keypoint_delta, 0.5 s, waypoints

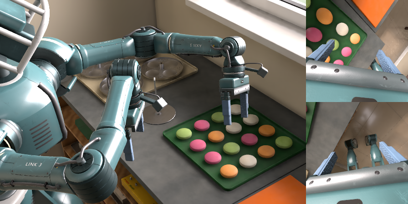R -119 802 1025, 0 100 0, -19 0 -98, 110. L 170 888 1216, -1 90 -43, -52 -37 -77, 110. Base. Camera 1824, -5 55 83, 100 9 0

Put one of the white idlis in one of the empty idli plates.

R500500500 L518472441560547536480492587 B500500500
